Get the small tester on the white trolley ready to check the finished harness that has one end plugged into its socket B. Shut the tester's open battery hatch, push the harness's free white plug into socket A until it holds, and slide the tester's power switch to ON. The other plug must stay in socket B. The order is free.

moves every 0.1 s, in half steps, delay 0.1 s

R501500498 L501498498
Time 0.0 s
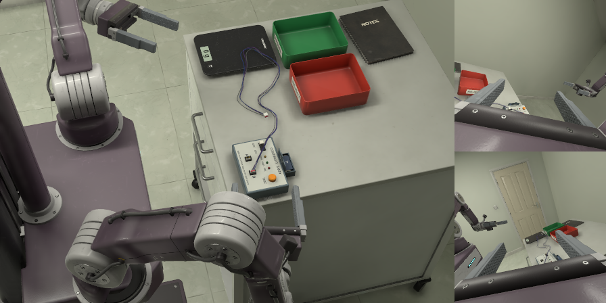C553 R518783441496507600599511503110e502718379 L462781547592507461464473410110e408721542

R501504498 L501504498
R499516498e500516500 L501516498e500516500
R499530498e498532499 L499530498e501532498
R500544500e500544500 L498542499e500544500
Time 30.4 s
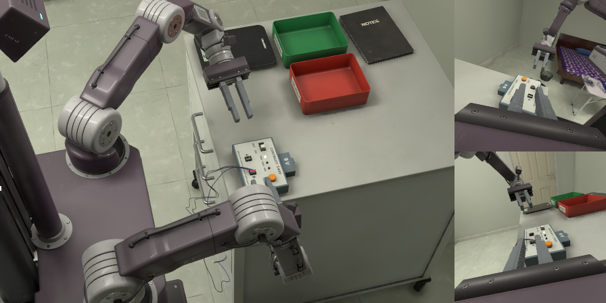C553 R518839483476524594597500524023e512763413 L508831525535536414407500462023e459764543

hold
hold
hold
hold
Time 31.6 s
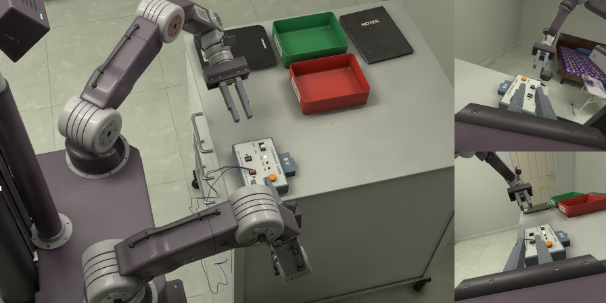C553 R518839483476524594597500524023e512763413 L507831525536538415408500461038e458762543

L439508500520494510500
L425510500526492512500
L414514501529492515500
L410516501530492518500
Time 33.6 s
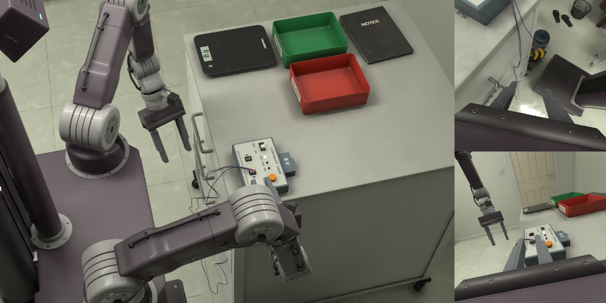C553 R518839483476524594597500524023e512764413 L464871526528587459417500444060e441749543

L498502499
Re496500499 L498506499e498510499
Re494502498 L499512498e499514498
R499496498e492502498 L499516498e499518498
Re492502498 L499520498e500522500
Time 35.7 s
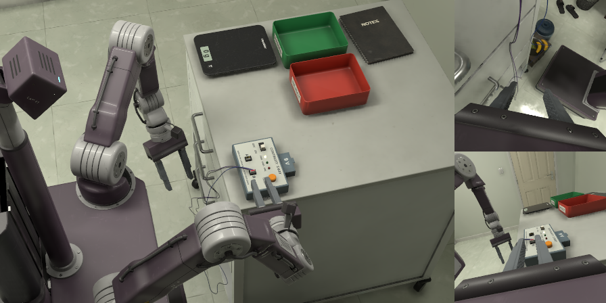C553 R518839483477525594597500524023e497772408 L464905526528587459417500444060e441783543

Re479520494 L498530499e497534497
Re483518495 L498528499e499530498
Re487516496 L501524498e500526500
R499500498e490512497 L501520498e500522500
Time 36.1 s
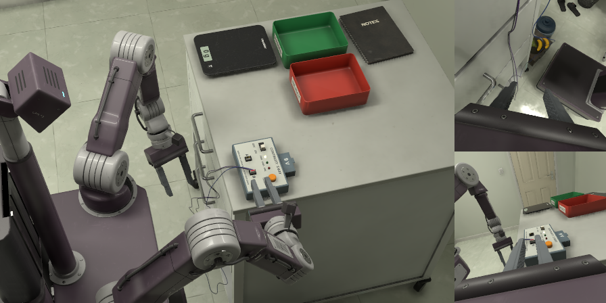C553 R518839483476524594597500524023e492776407 L464913526528587459418500443060e441791543

Re492510498 L500516500e499518502
L498512499e499514502
Le500508500
L499502498
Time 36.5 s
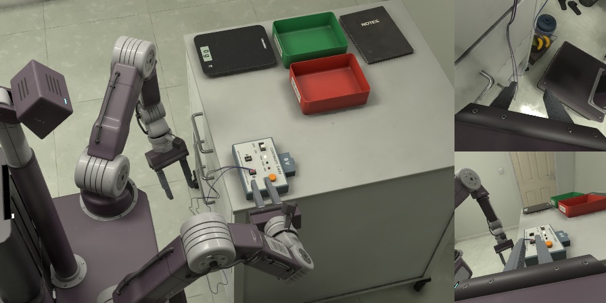C553 R518839483476524594597500524023e490778406 L464917526528587459417500444060e441795543

hold
hold
L498500499500500500490
L496504499497498497500
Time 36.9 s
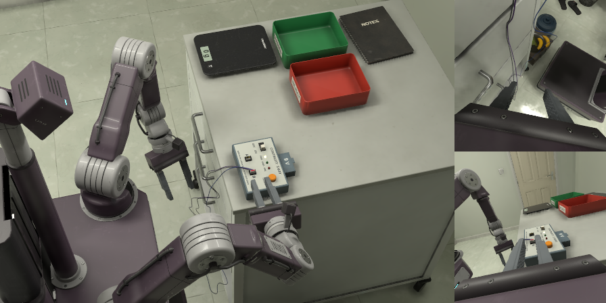C553 R518839483476524594597500524023e490778406 L463917526528587459417500444052e441795543

L492510498494496494500
R498500499 L485518495491494489500
L478526495486490485500
L472534496483488482500
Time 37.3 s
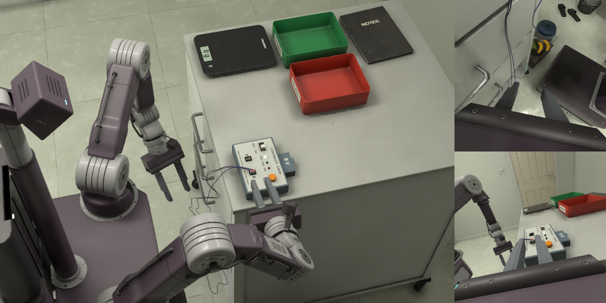C553 R518839483476524594597500524023e490778406 L461921525536581454420502440050e434802549

L470542495479486479500
L476548490477486478500
L486552485477484478500
L498558480479484479500
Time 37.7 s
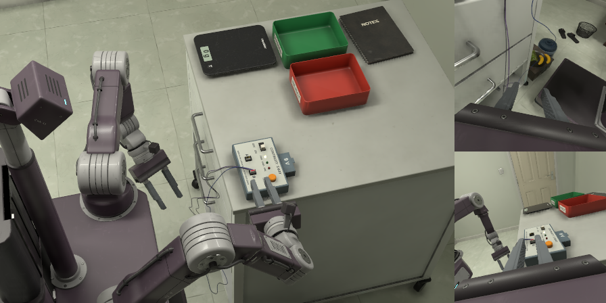C553 R518839483476524594597500524023e490778406 L456931524554565447428503431050e420823556

L507562477479486479500
L513566477479486479500
L516568476479484479500
L516562476483486482500
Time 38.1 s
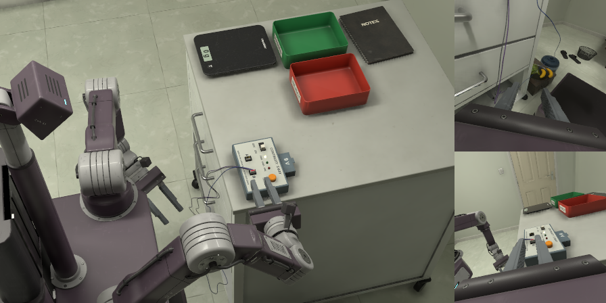C553 R518839483476524594597500524023e490778406 L458943519567549444435502424050e413843556

L513552479486488485500
L509538486488490490500
L507524490494494494500
L504512495
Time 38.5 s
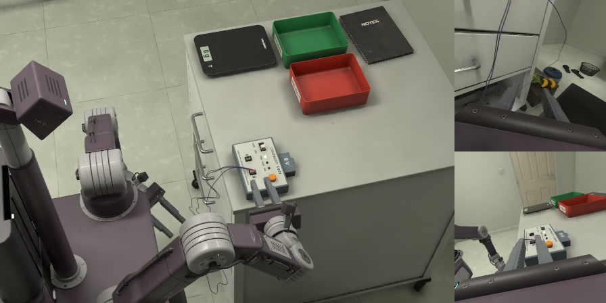C553 R518839483476524594597500524023e490778406 L460953516575535444441500419050e410865548

L501504498500498500500
hold
L500498500
hold
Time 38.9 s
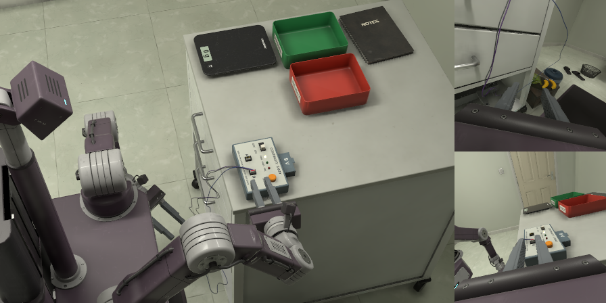C553 R518839483476524594597500524023e490778406 L461954515576534445442500419050e410868547

hold
R501498498
L500504500
Re492506498 L500510500e500512500
R499498498e489510496 L501514498e499516502
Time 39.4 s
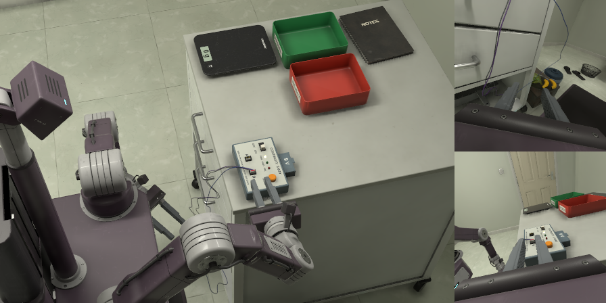C553 R518839483476524594597500524023e490778406 L461955515576534445442500419050e410868547

Re487514496 L500518500e499520502
Re487516496 L498524499e500526500
Re485520495 L499530498e500532500
R501496498e483522495 L501532498e500534500
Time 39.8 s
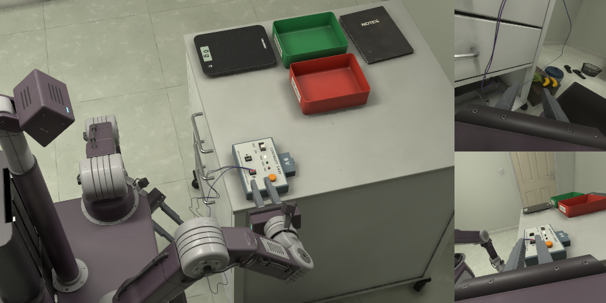C553 R518839483476524594597500524023e488781406 L460960515576534445442500419050e410873547

Re481524494 L500534500e500536500
Re481528494 L500538500e500540500
Re481530494 L501540498e500542500
Re481530494 L501542498e500544500
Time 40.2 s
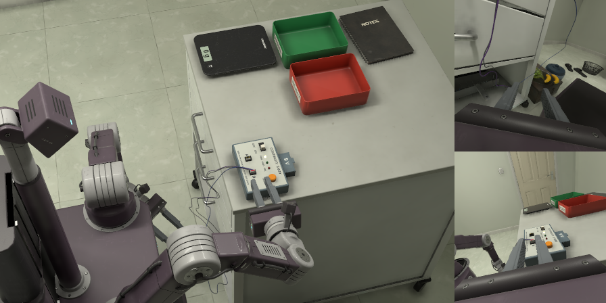C553 R518839483476524594597500524023e483788404 L461969515576534445442500419050e410883547

Re483532495 L500544500e501544498
Re483532495 L500544500e501544498
Re485532495 L500542500e500544500
R499500498e485534495 L500540500e500542500
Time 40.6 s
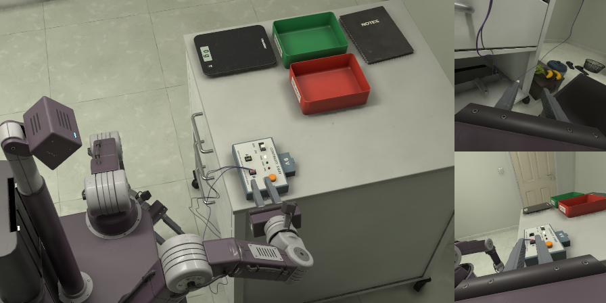C553 R518839483476525594597500524023e480793404 L461978515576534445442500419050e410890547

Re487534496 L500538500e499540502
Re487534496 L500536500e499536504
Re489532496 L498532499e499532502
Re492528498 L499528498e499528502
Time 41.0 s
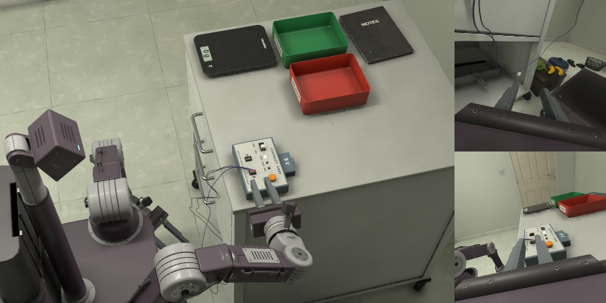C553 R518839483476525594597500524023e477800403 L461986515576534445442500419050e410899547

Re494522498 L501522498e500524500
R501500498e496518499 L500518500e500520500
Re498514499 L500514500e500516500
L500508500
